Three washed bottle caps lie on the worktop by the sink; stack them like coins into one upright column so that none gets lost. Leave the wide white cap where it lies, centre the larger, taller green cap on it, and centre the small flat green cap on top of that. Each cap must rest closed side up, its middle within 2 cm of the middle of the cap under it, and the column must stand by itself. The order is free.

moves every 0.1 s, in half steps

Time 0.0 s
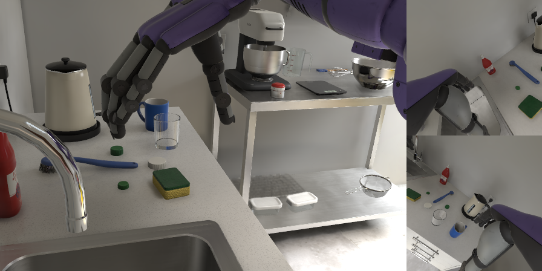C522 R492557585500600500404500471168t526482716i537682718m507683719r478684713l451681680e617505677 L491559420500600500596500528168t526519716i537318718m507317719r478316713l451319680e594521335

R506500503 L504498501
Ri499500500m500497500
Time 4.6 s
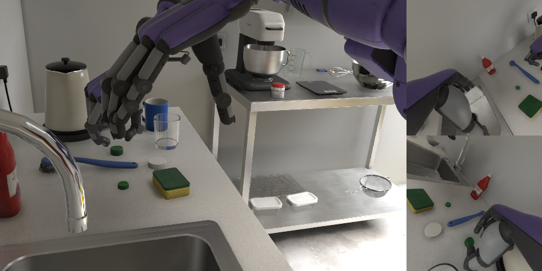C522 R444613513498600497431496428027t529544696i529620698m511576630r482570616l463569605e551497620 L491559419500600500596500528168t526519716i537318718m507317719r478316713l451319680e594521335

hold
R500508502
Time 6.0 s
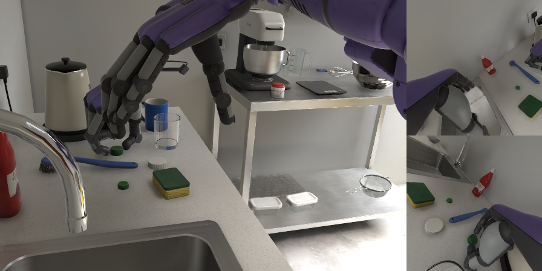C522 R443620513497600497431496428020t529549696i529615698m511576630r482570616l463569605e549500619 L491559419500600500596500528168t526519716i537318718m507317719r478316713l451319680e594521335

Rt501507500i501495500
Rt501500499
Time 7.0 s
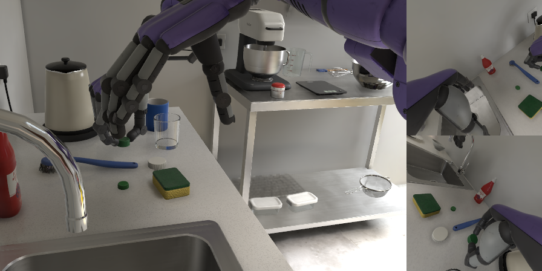C522 R451610507497600497435496424014t529553696i530611698m511575617r483571605l463571595e553494620 L491559420500600500596500528168t526519716i537318718m507317719r478316713l451319680e594521335

R591492450502484498500m500502497r499502497l500501497e489498478
R588502459500484498500e488506484
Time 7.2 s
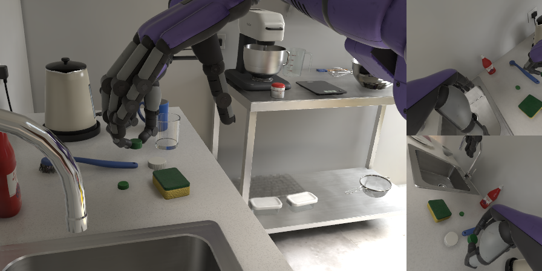C522 R461610501496600497440496420014t529553696i530611698m511577614r483572602l462572592e554490619 L491559419500600500596500528168t526519716i537318718m507317719r478316713l451319680e594521335

R573508471500488498500m500501498r499502498e486512486
R560514481501494496500e482518485
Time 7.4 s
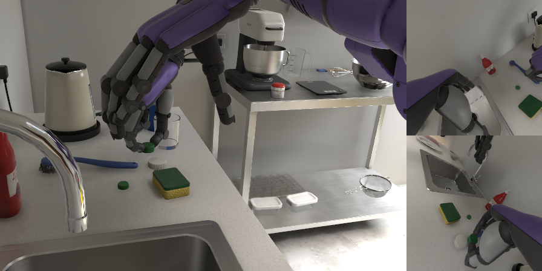C522 R469611498496600497444495417015t529553696i530611698m511577614r482573601l462572592e555487619 L491559419500600500596500528168t526519716i537318718m507317719r478316713l451319680e594521335

R538514488e478524484
R519514495501498496500e474530484
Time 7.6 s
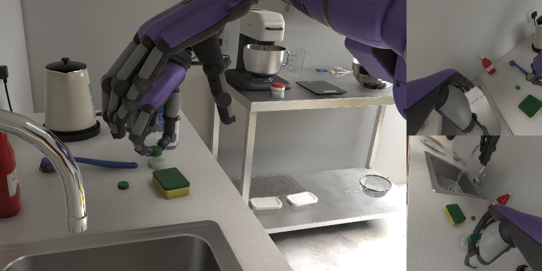C522 R473612496496600497444496417015t529553696i530611698m511578613r482573601l462572592e556486619 L491559419500600500596500528168t526519716i537318718m507317719r478316713l451319680e594521335

R508508499e474534486
Re478532488
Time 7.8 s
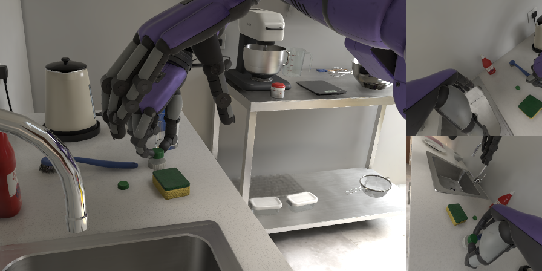C522 R474614496497600498445496417015t529553696i530611698m511578613r482573601l462572592e555486618 L491559419500600500596500528168t526519716i537318718m507317719r478316713l451319680e594521335

hold
hold
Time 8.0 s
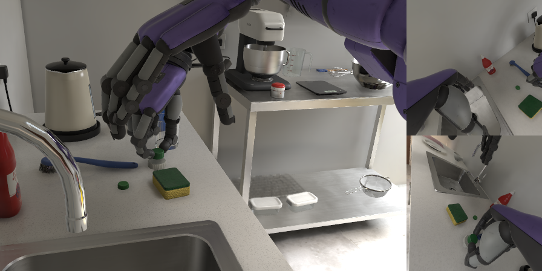C522 R474614496498600497445497417015t529553696i530611698m511578613r482573601l462572592e555487619 L491559419500600500596500528168t526519716i537318718m507317719r478316713l451319680e594521335

R502504500
R504510501
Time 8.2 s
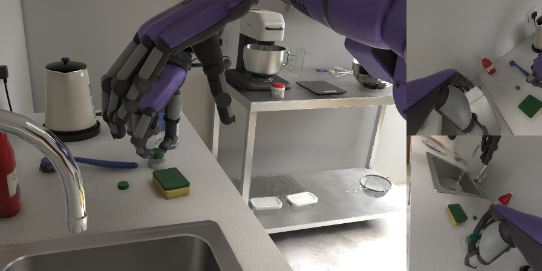C522 R474614496498600497445497417015t529553696i530611698m511578613r482573601l462572592e555487619 L491559419500600500596500528168t526519716i537318718m507317719r478316713l451319680e594521335

R504512501
R502508498
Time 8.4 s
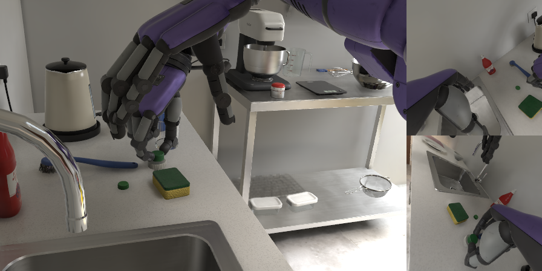C522 R474616496498600498445497417015t529553696i530611698m511578613r482573601l462572592e555487618 L491559419500600500596500528168t526519716i537318718m507317719r478316713l451319680e594521335

R502504498
R504502501
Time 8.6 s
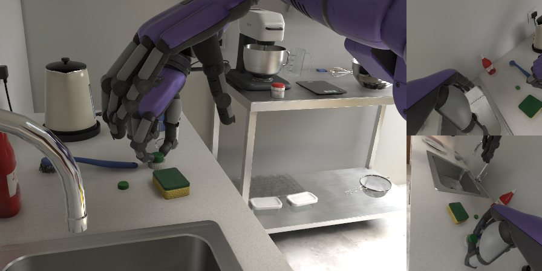C522 R474616496498600497445497417015t529553696i530611698m511578613r482573601l462572592e554488618 L491559419500600500596500528168t526519716i537318718m507317719r478316713l451319680e594521335

hold
hold
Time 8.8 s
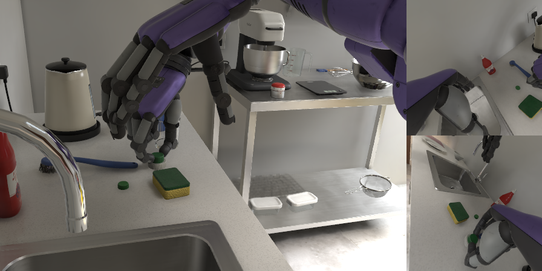C522 R474617496498600497445497417015t529553696i530611698m511578613r482573601l462572592e554488618 L491559419500600500596500528168t526519716i537318718m507317719r478316713l451319680e594521335

hold
Li498500500m500512500r500503500
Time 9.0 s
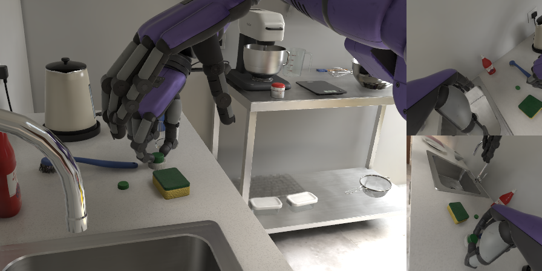C522 R474617496498600497445497417015t529553696i530611698m511578613r482573601l462572592e554488618 L491559419500600500596500528168t526519716i537318718m507317719r478316713l451319680e594521335

Li495500500m500545491r500534500l501514507
Li492500499m501587458r501589476l506562509
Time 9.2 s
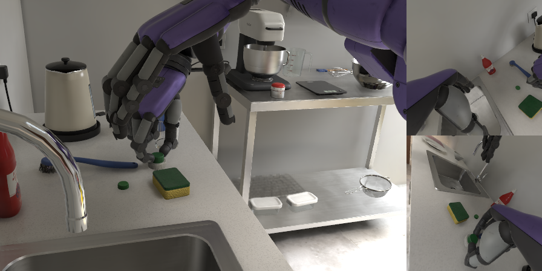C522 R474617496498600497445497417015t529553696i530611698m511578613r482573601l462572592e554488618 L491559419500600500596500528164t526518716i534318718m507338717r478328714l451323682e594521335

Li492500499m503586421r504604424l512604475
Lm504549433r504565411l511589424
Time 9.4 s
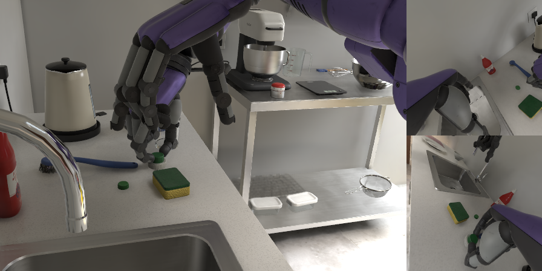C522 R474617496498600497445497417015t529553696i530611698m511578613r482573601l462572592e554488618 L491559419500600500596500528136t526519716i530318718m507394690r478390699l455368692e594521335

Lm502514466r502519443l506541425
Lm501503488r501501483l500503456
